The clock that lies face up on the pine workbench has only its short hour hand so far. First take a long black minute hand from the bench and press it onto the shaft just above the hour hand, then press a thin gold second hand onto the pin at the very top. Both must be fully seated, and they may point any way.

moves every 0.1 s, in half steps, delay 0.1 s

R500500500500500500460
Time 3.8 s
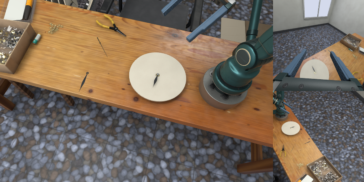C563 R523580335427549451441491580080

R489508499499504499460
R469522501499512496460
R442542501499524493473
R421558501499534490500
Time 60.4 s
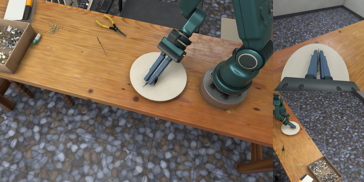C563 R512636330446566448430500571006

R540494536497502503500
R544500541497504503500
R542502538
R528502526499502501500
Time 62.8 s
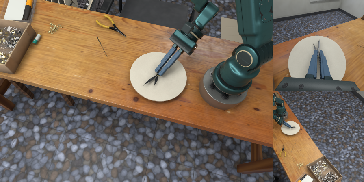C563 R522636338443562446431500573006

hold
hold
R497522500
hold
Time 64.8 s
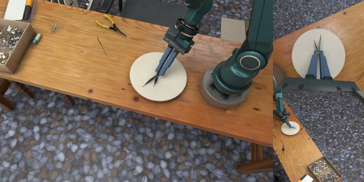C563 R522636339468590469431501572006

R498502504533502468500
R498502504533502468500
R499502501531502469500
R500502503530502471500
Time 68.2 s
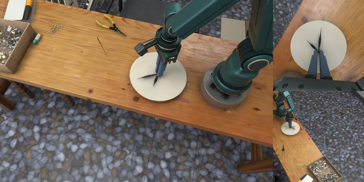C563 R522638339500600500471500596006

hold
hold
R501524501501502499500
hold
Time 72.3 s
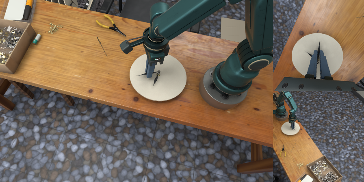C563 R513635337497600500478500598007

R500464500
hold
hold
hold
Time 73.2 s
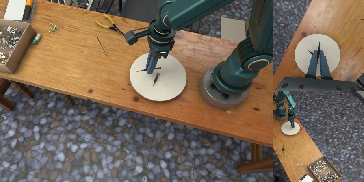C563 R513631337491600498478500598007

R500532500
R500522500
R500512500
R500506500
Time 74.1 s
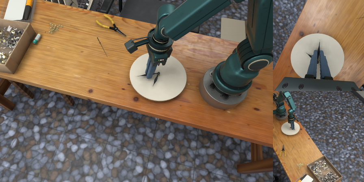C563 R513638337491600498478500598007

R500506500
hold
R500504500
hold
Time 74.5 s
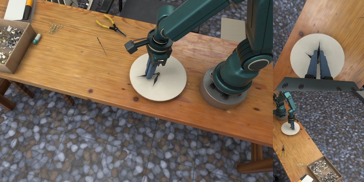C563 R513638337491600498478500598007

hold
hold
hold
R500502500
hold
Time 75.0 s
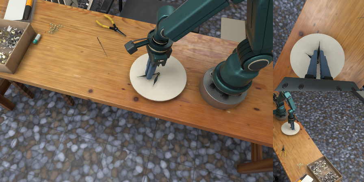C563 R513639337491600498478500598007

hold
R500502500
hold
hold
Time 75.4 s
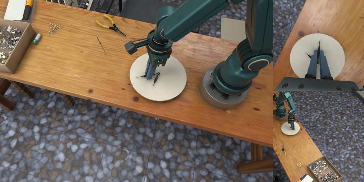C563 R513639337491600498478500598007

hold
R499500501500500500505
hold
hold
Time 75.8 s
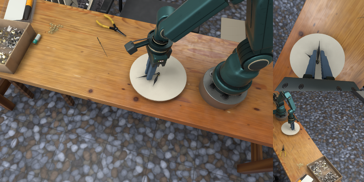C563 R513639337491600498478500598012

R500500500
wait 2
R501490499
R507482502
R522482504500500494500
R539488508503500489500
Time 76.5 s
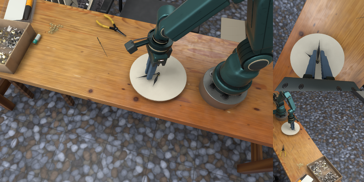C563 R513638337491600498478500598012

R549496510504500486500
R546500510504500486500
R534500508
hold
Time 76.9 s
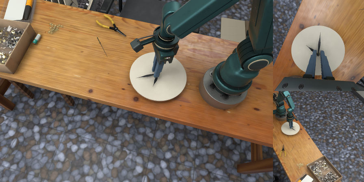C563 R520636339497600500478500598012

hold
hold
hold
R500500500500500500495
hold
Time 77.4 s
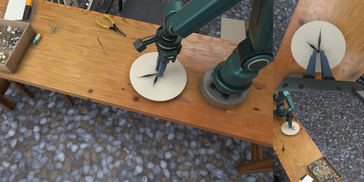C563 R522636339500600500478500598012

hold
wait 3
R500506500
R500510500
R500514500
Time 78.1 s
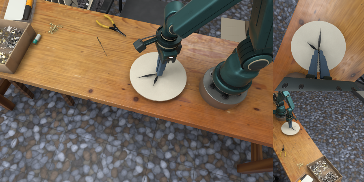C563 R522637339500600500478500598005

R500512500
R500514500
R500518500
R500522500
R500524500
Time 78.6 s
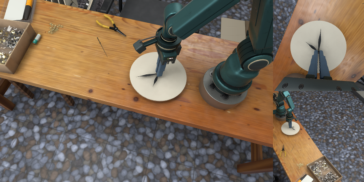C563 R522638339499600500478500598005

hold
hold
hold
R500524500502500496500
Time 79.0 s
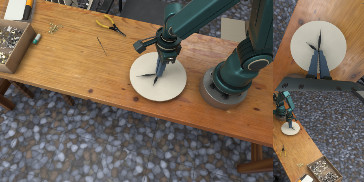C563 R522638339499600500478500598005

R500524500502500493500
R500524500502500493500
R500524500502500493500
R500524500504500499500
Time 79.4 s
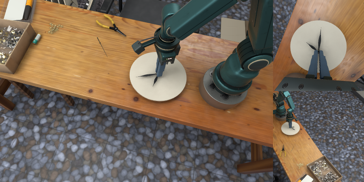C563 R522638339502600501478500598005

R500524500505500503500
R500524500505500509500
R500524500501500513500
R501524499497500511500
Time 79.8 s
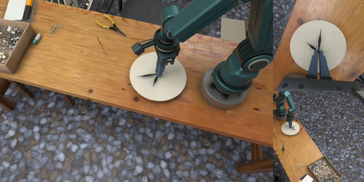C563 R522638339501600503478497597005

R503524500491500508500
R501524501489502499500
R500524500488500495500
R501524499492500488500
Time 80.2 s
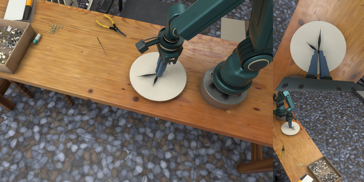C563 R522638339496600500478499598005

R503524500498500486500
R503524500506500486500
R501524499511500488500
R501524499509500489500
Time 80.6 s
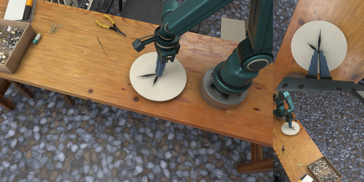C563 R522638339502600497478503598005

hold
R503524500501500499500
R503524500500500506500
R503524500498500510500
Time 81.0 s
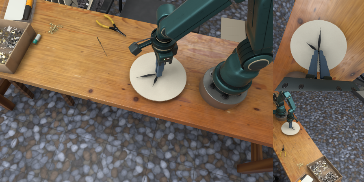C563 R522638339506600502478500598005

R503524500497500511500
hold
hold
hold
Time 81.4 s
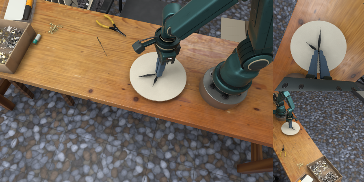C563 R522638339500600500478500598005

hold
R503532500
R503540500
R503542500
R500500500500500500500
hold
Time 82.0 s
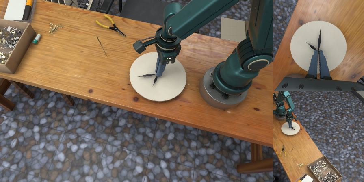C563 R522638339499600500478500597005

hold
hold
hold
R500502500500490500500
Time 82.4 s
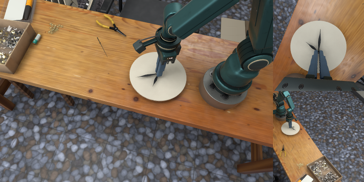C563 R522638339500600500478500598005

R500502500500482500500
R500502500501474499500
R500502500501472499500
R500502500500470500500
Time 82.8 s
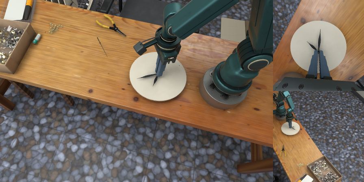C563 R522638339500600500468500595005

R500502500500470500500
R500502500500478500500
hold
hold
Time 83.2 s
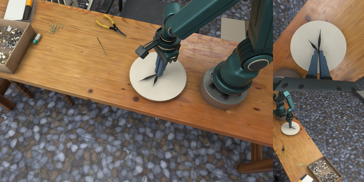C563 R522638339500600500455500589005

hold
hold
R500496500
R500492500
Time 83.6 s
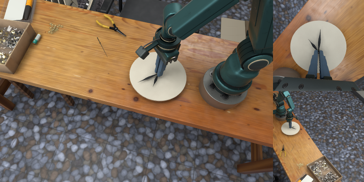C563 R522638339500600500454500589005

hold
hold
R500498500
hold
hold
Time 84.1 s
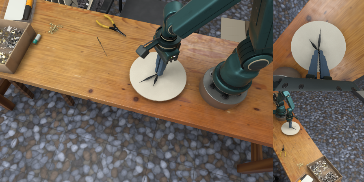C563 R522636339500600500454500589005

R482500489500500500508
R463502479
R453508475500498500500
R457514476
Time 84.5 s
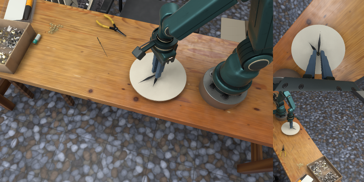C563 R519637338500600501454500589013

R471516486
R485514492
hold
hold
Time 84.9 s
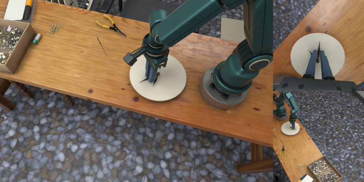C563 R514639335500600501453500588013

R500502500
hold
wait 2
R500500500500500500495
hold
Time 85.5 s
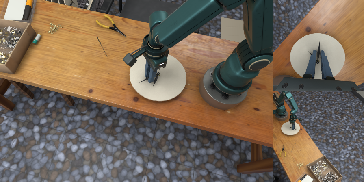C563 R514639335500600500453500588012

R500500500500500500497
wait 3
R501494499500496500500
R501486499499492501500
R503480495497482503500
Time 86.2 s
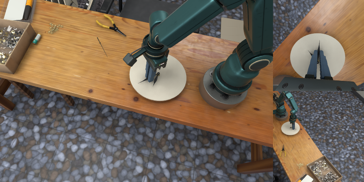C563 R514639335500600500453500588007

R505480493494472505500
R506482489495462507500
R509486489495456507500
R511490488497452503500
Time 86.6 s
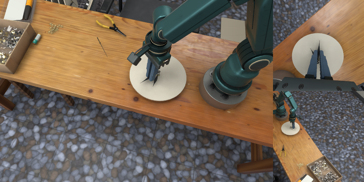C563 R515636334498600498441500581007

R512494489497452500500
R512498489497452500500
R513498491497452500500
R513500491497450500500
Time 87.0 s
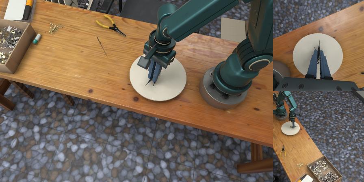C563 R517635332497600495421500562007

R515498492500450500500
R513500494500452500500
R514498495500452500500
R514500495497452500500
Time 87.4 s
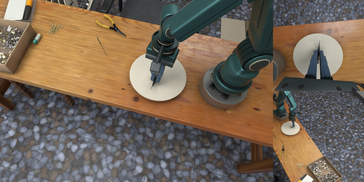C563 R519635331498600494407501537007

R516500497497452500500
R517500498497452500500
R516498499499452499500
R516498499500452500500
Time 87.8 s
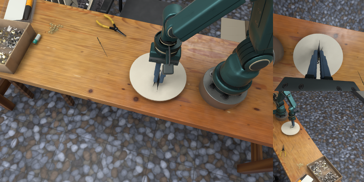C563 R521635330500600493401501511007

R514498501500452500500
R515500502499450501500
R517500504497450500500
R515500505499452499500
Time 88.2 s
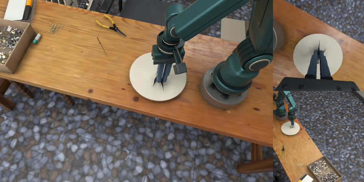C563 R524634330502600493401501483007

R515498505499452499500
R514498506500452500500
R512498508499452501500
R512500508499454501500
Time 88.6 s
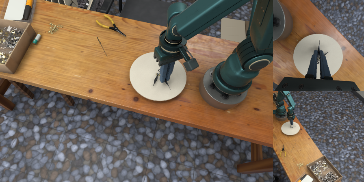C563 R526634331504600493410501456007

R512500508499458499500
R509500508499468499500
R505500506500478500500
R503500503500488500500
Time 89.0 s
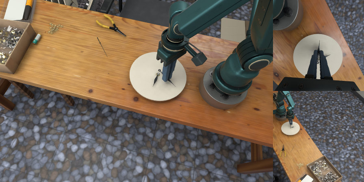C563 R528634332506600493423500436007

hold
hold
hold
R499510499
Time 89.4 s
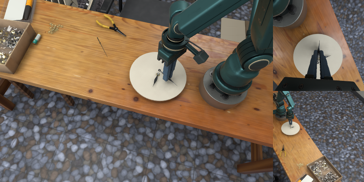C563 R529634333506600493427500432007

R497520500
R497524500
R499520501
R500512500
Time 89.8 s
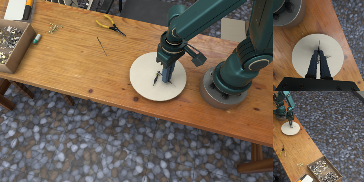C563 R528637333507600493427500432007

hold
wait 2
R500502500
R500504500
R500506500
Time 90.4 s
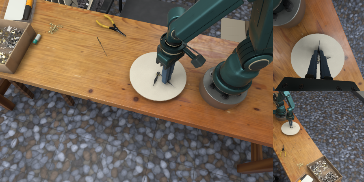C563 R528638333506600493427500432007

hold
hold
R500502500
hold
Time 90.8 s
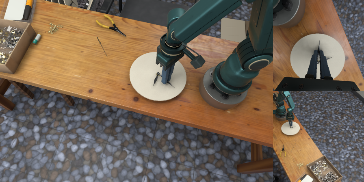C563 R528639333506600493427500432007

hold
R501502499
hold
hold
